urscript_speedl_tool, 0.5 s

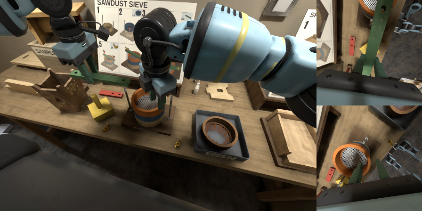R -4 307 264, 0 100 0, 54 0 -84, 38. L -223 262 342, 0 100 0, -22 0 -97, 27. Base. Camera 1251, 0 78 63, 100 0 0

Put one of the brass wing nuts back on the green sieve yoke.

speedl(in_tool([0.029, 0.170, -0.014, -0.01, 0.00, -1.08]), a=5) # right
rq_move(167) # right
speedl(in_tool([0.207, -0.019, 0.008, 0.00, 0.00, 0.00]), a=5) # left
rq_move(255) # left
set_base([0.000, 0.000, 0.000])
